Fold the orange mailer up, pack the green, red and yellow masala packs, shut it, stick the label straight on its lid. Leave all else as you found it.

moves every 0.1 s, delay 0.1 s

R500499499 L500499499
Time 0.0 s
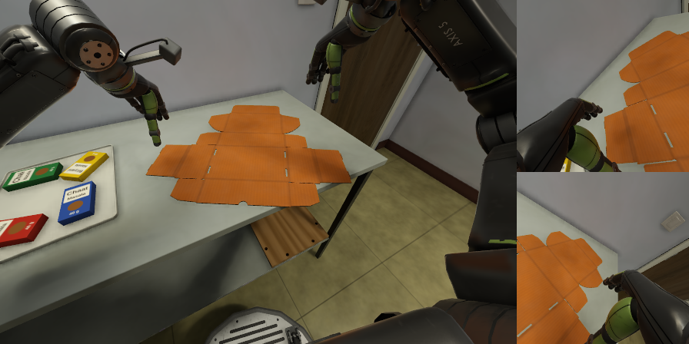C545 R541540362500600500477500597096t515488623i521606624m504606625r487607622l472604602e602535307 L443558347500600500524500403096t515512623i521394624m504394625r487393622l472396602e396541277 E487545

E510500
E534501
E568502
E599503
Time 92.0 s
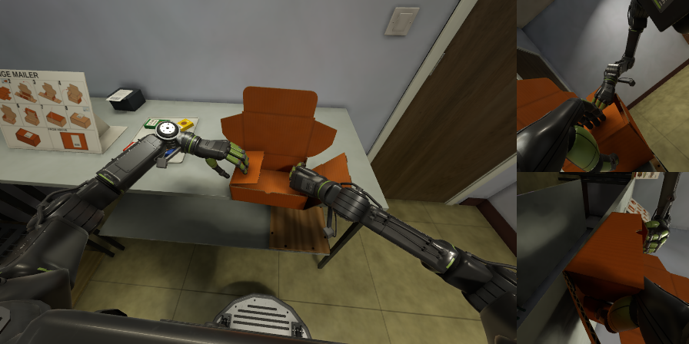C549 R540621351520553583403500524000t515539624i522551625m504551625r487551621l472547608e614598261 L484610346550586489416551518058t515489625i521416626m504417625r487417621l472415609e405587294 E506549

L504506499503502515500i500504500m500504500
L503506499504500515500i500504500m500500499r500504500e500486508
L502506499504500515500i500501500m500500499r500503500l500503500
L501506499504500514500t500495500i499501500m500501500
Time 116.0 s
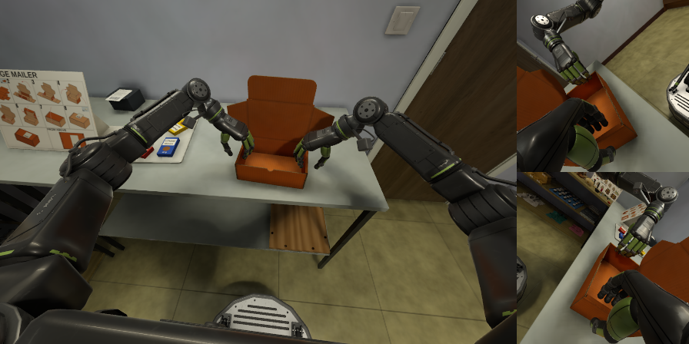C549 R545606353498600500402498522033t515523624i521571626m504571625r488571621l473573609e606572287 L484606364502600500401502516037t515479624i521427626m504427625r487426622l473424610e422569310 E506549

R528484464503514504500 L474478473501476490500t500516500m500485500
R532488460503515505500 L472480471501473489500r500493500
R533490459503515505500 L474483472501475490500r500497500
R533490459502515506500 L479486475500479491500
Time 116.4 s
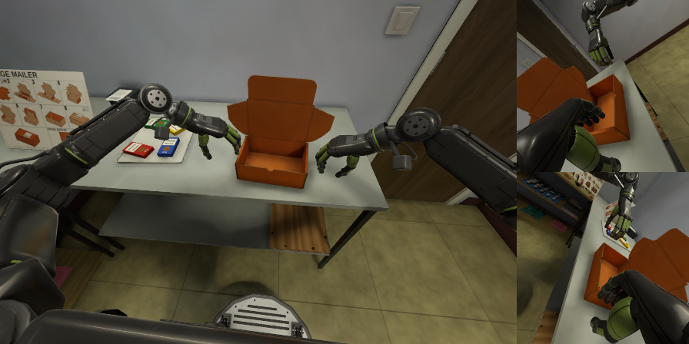C549 R558600338492600506410490542032t515523624i521571626m504570625r488571621l473573609e624570269 L473596354515599506404516479073t515497625i521409626m504410626r487409622l473409608e397569296 E506549

R533490459502515506500 L486491483500486494500
R533490460502515505500 L493495491500493497500
R532491462502514505500 L498498496500497498500
R529492465502513505500 L499499499
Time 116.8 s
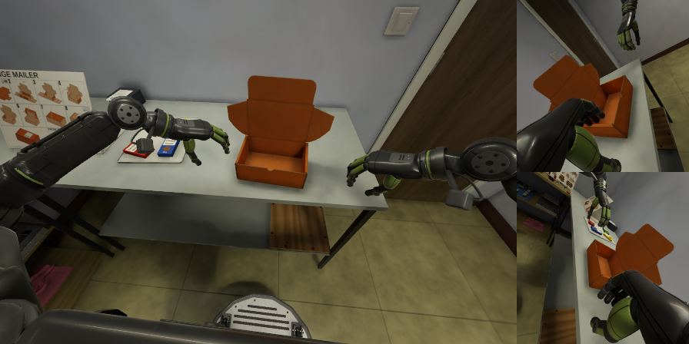C549 R574595319485598514425480563032t515523624i521571626m504570625r488571621l473573609e637557233 L468593348522597510411524462074t515498625i521409626m504409625r487408622l473409608e385568283 E506549

R521493472502510503500
R513495481501506502500
R506497491500503501500
R502499498
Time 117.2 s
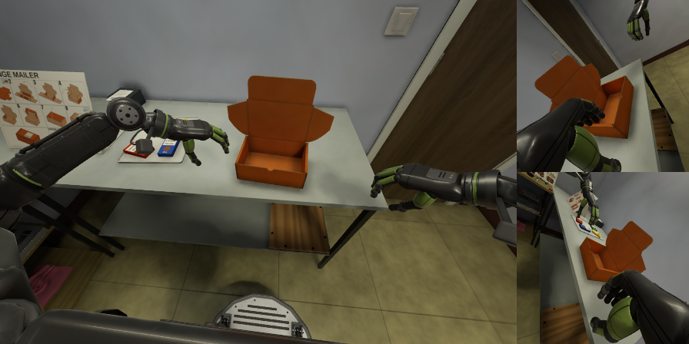C549 R581593311483597518433476570032t515523624i521571626m504570625r488571621l473573609e637546220 L468593348522597510411524462074t515498625i521409626m504409625r487408622l473409608e385568283 E506549

hold
hold
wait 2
L499499499
hold
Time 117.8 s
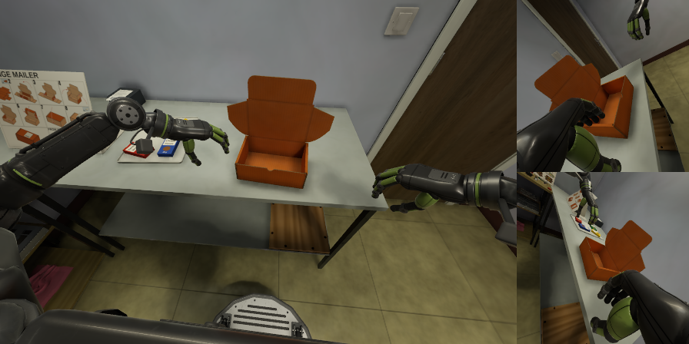C549 R581593311483597517433476571032t515523624i521571626m504570625r488571621l473573609e637545218 L468593348522597510411524462074t515498625i521409626m504409625r487408622l473409608e385568283 E506549

hold
L499499499 B503502500
B510508499
B520517498
L497502503499500500500 B531526497
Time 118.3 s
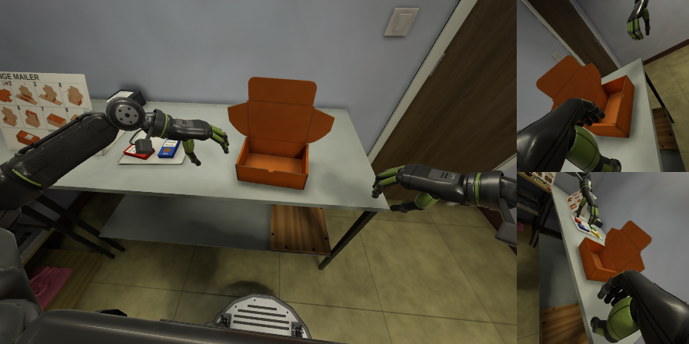C549 R581593311483597518434475571032t515523624i521571626m504570625r488571621l473573609e635545220 L467592349522597511411524462074t515498625i521409626m504409625r487408622l473409608e383568284 E506549

L495503505 B539533496
B544537496
B546539495
B545538495
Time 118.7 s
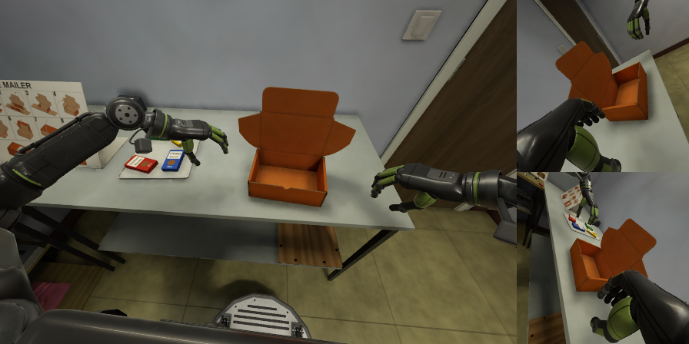C549 R581593311484597517433476571032t515523624i521571626m504570625r488571621l473573609e637545218 L467593348522597509411524462074t515498625i521409626m504409625r487408622l473409608e385568282 E506549

B541534496
B534529497
B526522497
B516514498
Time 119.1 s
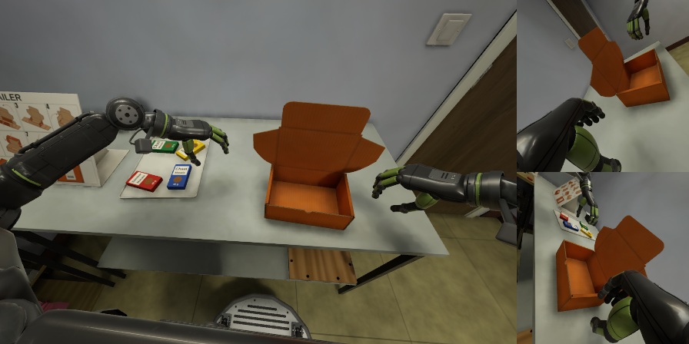C549 R581593310484597517433476571032t515523624i521571626m504570625r488571621l473573609e638544217 L468593347522597509411524462074t515498625i521409626m504409625r487408622l473409608e386567281 E506549

hold
hold
hold
hold
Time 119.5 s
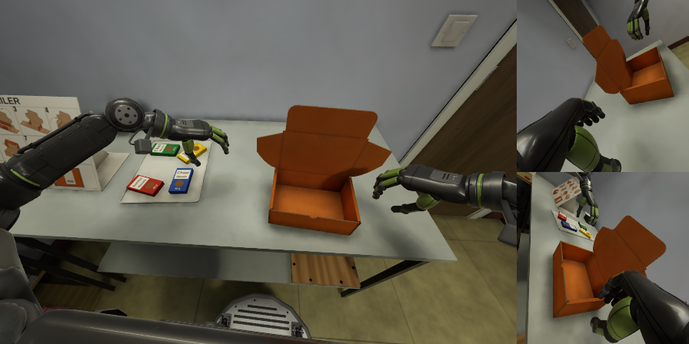C549 R581593310483597518433476571032t515523624i521571626m504570625r488571621l473573609e636544218 L468592348522597510411524462074t515498625i521409626m504409625r487408622l473409608e385567283 E506549

hold
hold
hold
hold
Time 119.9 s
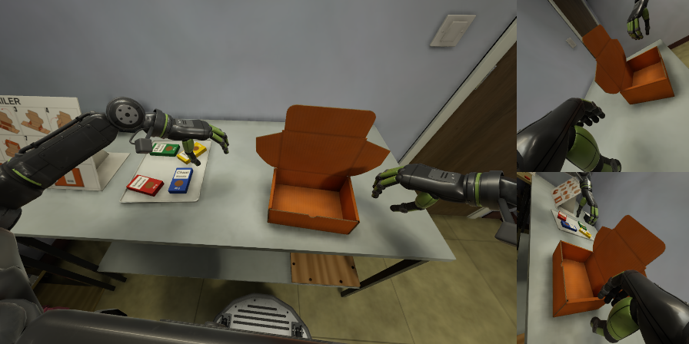C549 R581593311483597517433476571032t515523624i521571626m504570625r488571621l473573609e637545218 L468593348522597509411524462074t515498625i521409626m504409625r487408622l473409608e385568282 E506549

hold
L491499505499497502500
L480500513497492505500
L465500523495486509500
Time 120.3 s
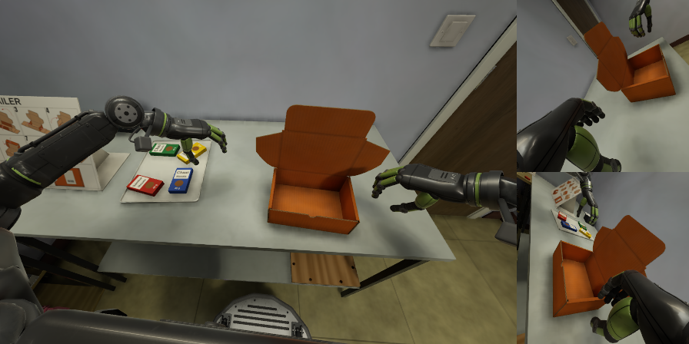C549 R581593311483597517433476571032t515523624i521571626m504570625r488571621l473573609e637545219 L465593350519598509412521458074t515498625i521409626m504409625r487408622l473409608e385567283 E506549

L453501531493482511500
L447503536493478510500
L446506538494474508500
L448509540497471505500
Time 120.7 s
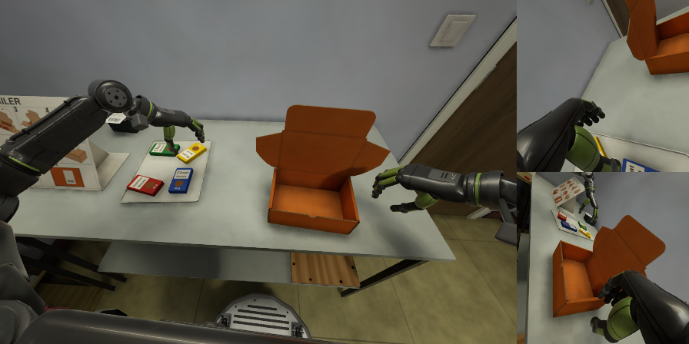C549 R581593311483597517433476571032t515523624i521571626m504570625r488571621l473573609e637545218 L441595366503600501430502429074t515498625i521409626m504409625r487408622l473409608e386564285 E506549

L450511540499470503500
L451513539500470501500e505498507
L453515537501471500500
L460520533501474501500
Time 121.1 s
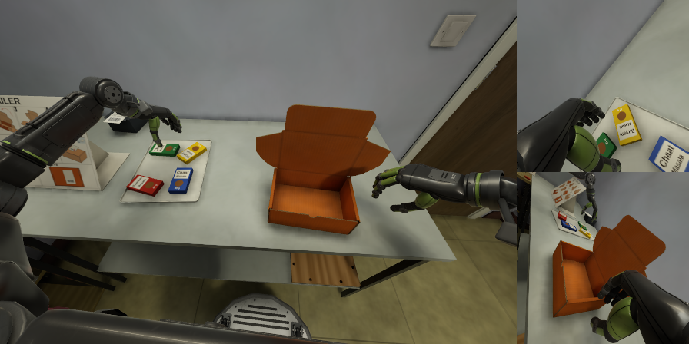C549 R581593311483597517433476571032t515523624i521571626m504570625r488571621l473573609e637545218 L419601382501600499468500405074t515498625i521409626m504409625r487408622l473409608e389563289 E506549

L467524527501479501500
L477521519501485501500
L486514511501491501500
L494507504501496500500
